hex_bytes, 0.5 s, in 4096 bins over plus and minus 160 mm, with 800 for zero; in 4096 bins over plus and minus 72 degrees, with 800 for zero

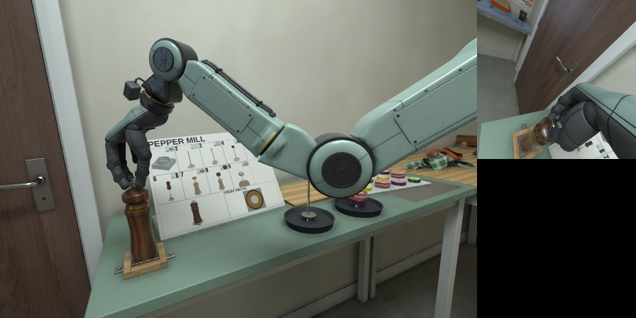R -235 125 484, -1 100 0, -92 -1 40, 12, tips 19 40 148, 33 69 149, 7 74 149, -13 51 67. Base. Camera 325, -1 19 98, 100 6 0

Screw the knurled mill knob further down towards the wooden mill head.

7FE7FD8028027FE8DFFFF800800800800800800800800800800800800800800800
